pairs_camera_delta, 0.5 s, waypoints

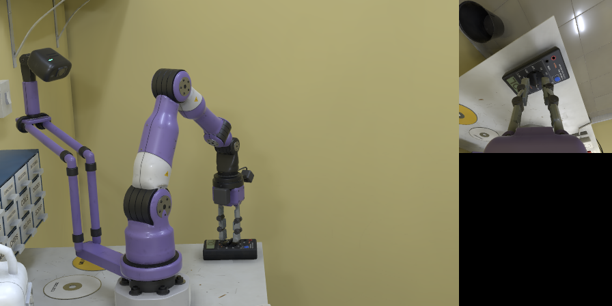R 0 184 1659, 3 97 25, 90 9 -43, 22. Camera 1391, -3 -97 -25

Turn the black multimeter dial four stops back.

position x=+0 y=+10 z=+3 rotation rx=-0.5 ry=-5.2 rz=-1.2 grip=-20
